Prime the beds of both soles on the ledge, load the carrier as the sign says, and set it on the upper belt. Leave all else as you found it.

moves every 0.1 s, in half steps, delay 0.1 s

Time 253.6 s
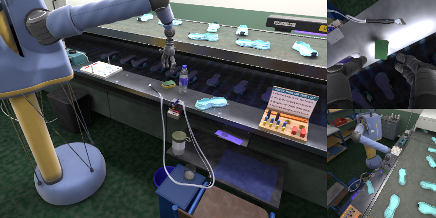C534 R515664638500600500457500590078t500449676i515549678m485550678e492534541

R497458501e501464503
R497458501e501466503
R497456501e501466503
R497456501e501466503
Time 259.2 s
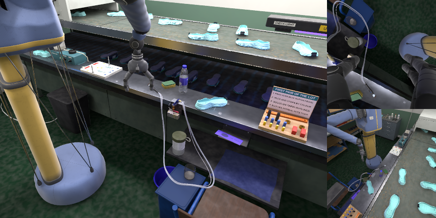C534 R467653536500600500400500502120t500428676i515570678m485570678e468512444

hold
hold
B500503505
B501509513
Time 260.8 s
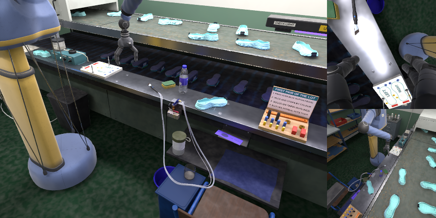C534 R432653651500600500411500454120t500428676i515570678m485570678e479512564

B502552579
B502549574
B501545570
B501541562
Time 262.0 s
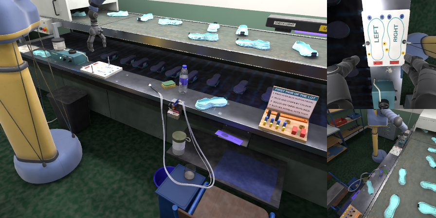C534 R363653724500600500438500421120t500428676i515570678m485570678e437512669

hold
hold
R487502502
R478512506e494518515
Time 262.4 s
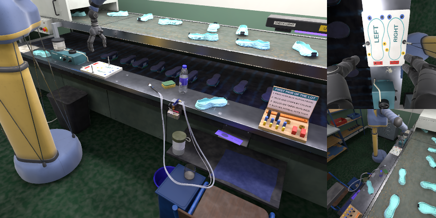C534 R363653725500600500438500421120t500428676i515570678m485570678e437512670

R464526512e487530536
R450538516e480540553
R442542523e477546558
R437544523
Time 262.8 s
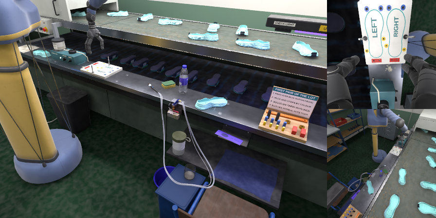C534 R355660728500600499438500422120t500428676i515570678m485570678e434517678

R435546524
R428552527
R425556530
R426562528e444546583
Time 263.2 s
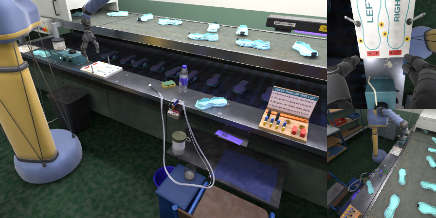C534 R342671734500600499438500422120t500428676i515570678m485570678e426526696

R436566522e448544570
R452566517
R470564509
R485560503
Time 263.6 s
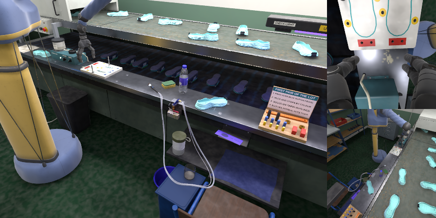C534 R330686739501600499438500422120t500428676i515570678m485570678e415536712

R494552499
R498540499
R498528499
R496518498e497508501
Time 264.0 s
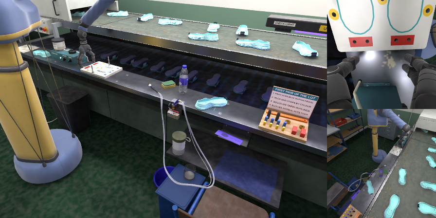C534 R329697740500600499438500422120t500428676i515570678m485570678e411544714

R498510499
hold
hold
hold
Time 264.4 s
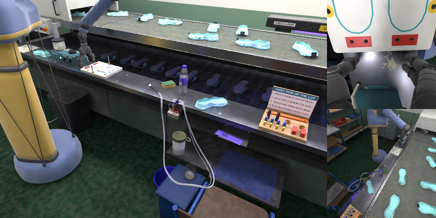C534 R329699740500600500438500421120t500428676i515570678m485570678e410546715

hold
hold
R499496497
R503496495
R508498493
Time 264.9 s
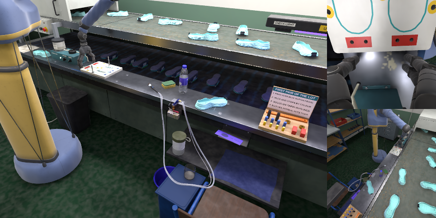C534 R329699739500600500438500421120t500428676i515570678m485570678e410545715

R512498491
R517498486
R523498483
R529498479
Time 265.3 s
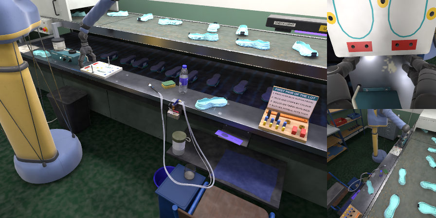C534 R331699738500600500438500421120t500428676i515570678m485570678e412545712

R538498473
R545498467
R549498465e534486455
R550498463
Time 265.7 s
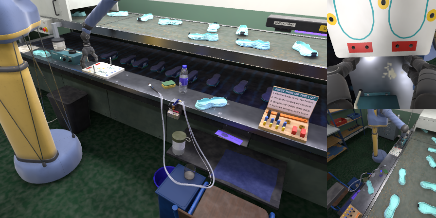C534 R338699734500600500438500421120t500429676i515571678m485570678e417543705

R551498464e538494439
R552500462e540504426
R552498462t500499500
R551498464
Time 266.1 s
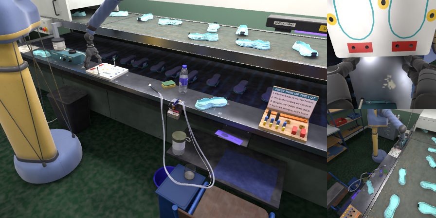C534 R347699728500600500438500421120t500428676i515571678m485570678e424542694

R547500468
R540500472i500499500
R533498477
R526498482t500498500
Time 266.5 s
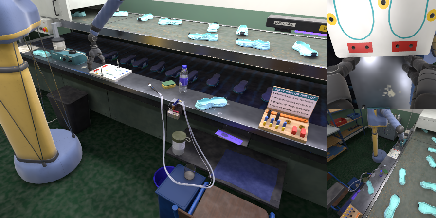C534 R356699722500600500438500421120t500428677i515571678m485570678e429540684

R516498488
R509498491
hold
hold
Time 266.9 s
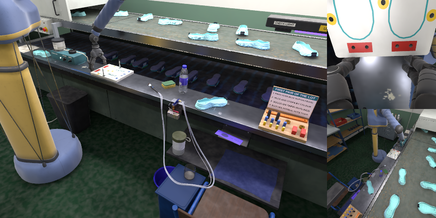C534 R359699720500600500438500422120t500428677i515571678m485570678e431540681

hold
hold
hold
Ri500500501
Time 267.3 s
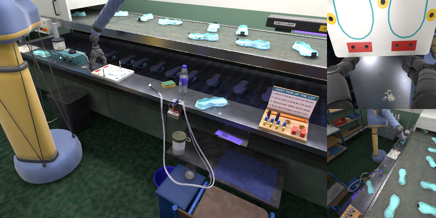C534 R360699719500600500438500422120t500427677i515570678m485570678e431539680

hold
Rt500500499
hold
R493494501t500501500
R485488508i500500499
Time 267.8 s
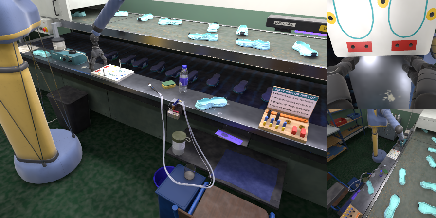C534 R360699719500600500438500421120t500427676i515570679m485570678e431539680

R472470514
R456448517
R446424516e493478526
R440404515e493468530
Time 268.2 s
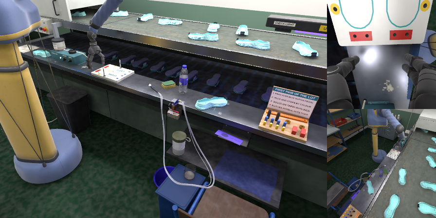C534 R354691723500600500438500421120t500428676i515570678m485570678e430538683

R436390518e495462531
R435386515e488460539
R435388515
R438392514
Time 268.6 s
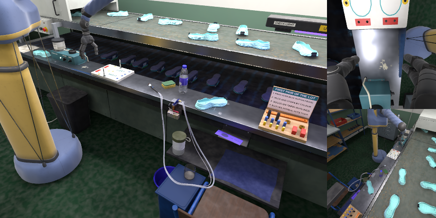C534 R341669726500600501438500422120t500428676i515570678m485570678e428531690

R442402514
R450414512
R459430509e483466536
R467444507
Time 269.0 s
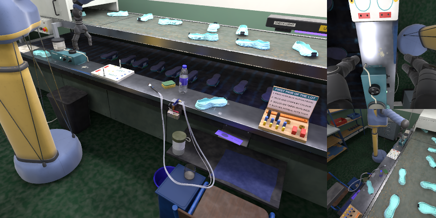C534 R330649730500600501438500422120t500428676i515570678m485570678e424524700

R475458505
R483472502
R489482499
R494492499
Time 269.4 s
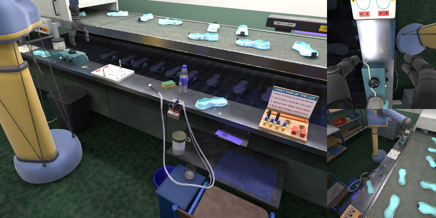C534 R325642731500600500438500422120t500428676i515570678m485570678e421519705

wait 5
R496496498
hold
R496498498
hold
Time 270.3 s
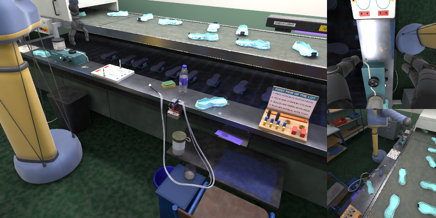C534 R325642731500600500438500422120t500428676i515570678m485570678e421518706

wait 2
Rt500497501i500503501m500503501
Rt500490501i500510501m500510501
Rt500485501i500512501m500512501
Rt500486500i500512500m500512500
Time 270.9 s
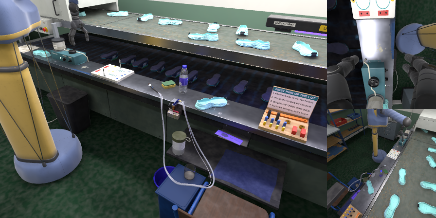C534 R325642731500600500438500422128t500424677i515575679m485575679e421519706

Rt500493500i500511499m500511499
Rt500495499
hold
hold
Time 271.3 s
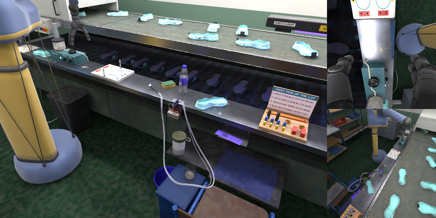C534 R325642731500600500438500422152t500410677i515590678m485590678e421519706

B500500501
B499499507
B497496519
B494493533
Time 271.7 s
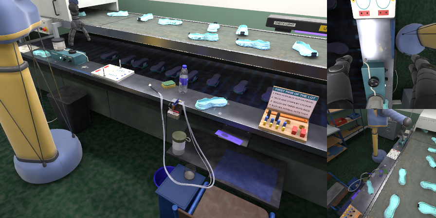C534 R324642732500600500439500421152t500408676i515591678m485591678e420519707

B492490546
B490487556
B488484565
B487483572
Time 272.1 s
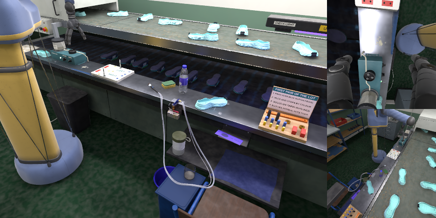C534 R313642738500600500449500414152t500408676i515591678m485591678e412519725

B487483576
B488483577
B488482576
B488483571
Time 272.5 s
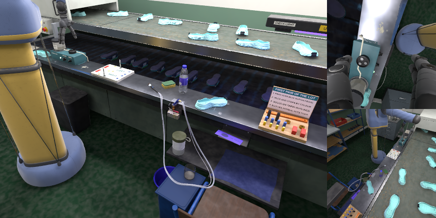C534 R293642744500600500469500405152t500408676i515591678m485591678e391519754

B489485564
B490488555
B492490544
B495493531
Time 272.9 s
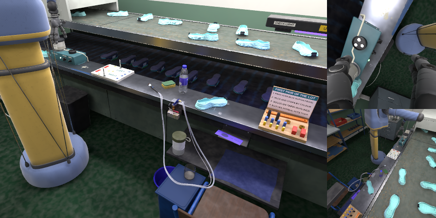C534 R274642747500600500487500401152t500408676i515591678m485591678e369519775

B497496517
hold
hold
hold
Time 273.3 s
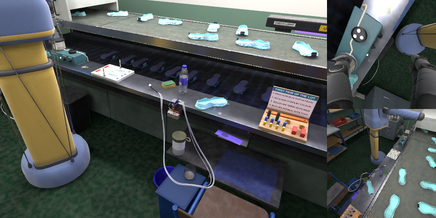C534 R268642747500600500493500400152t500408676i515591678m485591678e361519781

R488498501500502500500t500509500i500491500m500491500
R475498509500504500500t500512500i500487500m500487500
R451500519500508500500t500511500i500488500m500488500
R429502530500510500500t500509500i500489500m500489500
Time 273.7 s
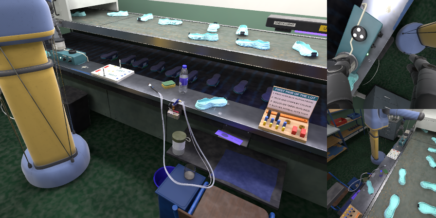C534 R266642748500600500492500400144t500416677i515582678m485582678e359519782

R409504542500514500500t500507500i500488500m500488500e420500525
R397506551500516500500t500506500i500488500m500489500
R392508557502518501500t500506500i500488500m500489500
R394512561502518501500t500507500i500488500m500488500
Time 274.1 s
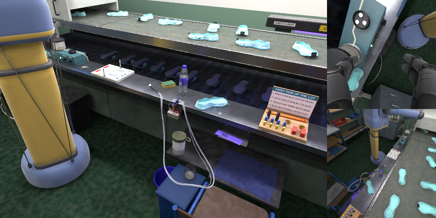C534 R248643757500600499482499402119t500426677i515568678m485568678e342519787

R395514564502518501500t500507500i500495500m500495500e414508515
R395516564502518501500t500508500i500495500m500495500e414508512
R395514564502518501500t500509500m500497500e411512509
R395516564502518501500t500500499i500499500m500499500e413516505
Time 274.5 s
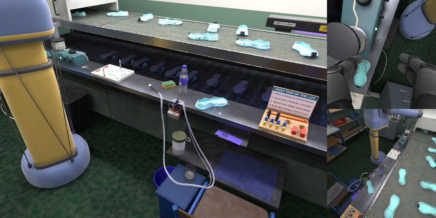C534 R226647771501600499469499405101t500435677i515558678m485559678e322521791

R394516565504520502500t500501500i500496500m500496500
R399520566504520502500t500501500i500499500m500499500
R416534571502518501500t500506500m500499500
R434552580502516501500t500504500i500499500m500498500
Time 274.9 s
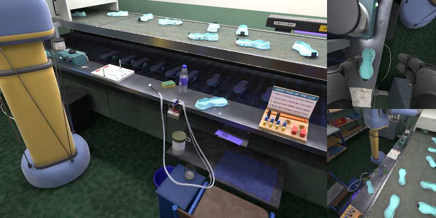C534 R204651785501600499456499410095t500438677i515555678m485555678e302524792

R457568588504514502500t500504500i500497500m500497500e448542490
R476576590504514502500t500500499i500499500m500499500e456544490
R491576579504512502500t500501500i500501500m500501500e463548489
R499574565504510502500e470550488
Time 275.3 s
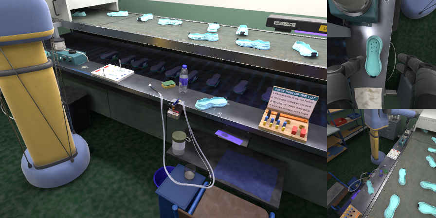C534 R193664804501600499446499416088t500443677i515553678m485554678e289532790

R501566544504506502500
R502558522504504502500
R501540507
R503524499
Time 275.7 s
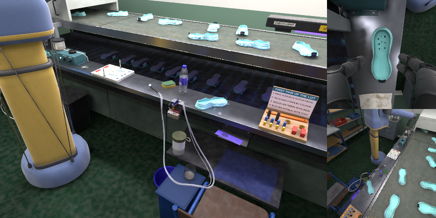C534 R193679814500600499442499419089t500443677i515555678m485555678e284541787

R501510498
R502502496
hold
hold
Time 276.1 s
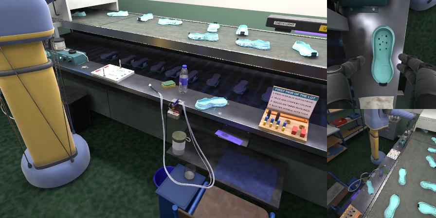C534 R193683815500600500441500419089t500443677i515555678m485555678e284544787

hold
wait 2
R500506496500498500500
R502518492500496500500
R503534490501494498500
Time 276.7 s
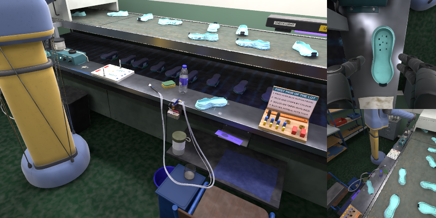C534 R193684814500600500442500418089t500443677i515555678m485555678e284544787

R502544492
R498544495500498500500
R500538496
R501524498
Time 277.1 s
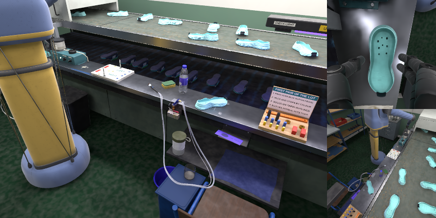C534 R194693813500600500444500417089t500443677i515555678m485555678e281549785

R501512498
R499504497
hold
hold
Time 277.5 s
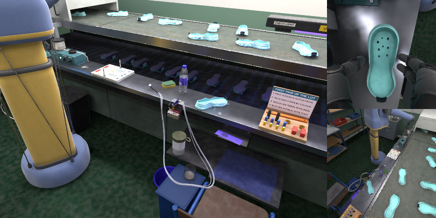C534 R194697813500600500444500417089t500443677i515555678m485555678e281552784

hold
Rt500508500i500492500m500492500
Rt500512496i500488495m500488495
Rt500512494i500488493m500488493
Rt500510489i500492492m500492492
Rt500504494i500495492m500495492
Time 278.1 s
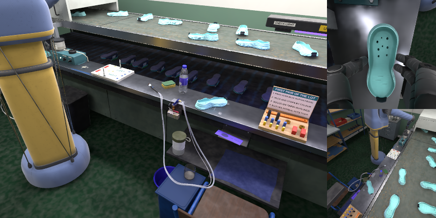C534 R194697813500600500444500417067t500454674i515544674m485543674e281552784

Rt500502501i500499501m500499501
Rt500505503i500497503m500497503
Rt500509502i500495504m500496504
R499490497i500493501m500494501
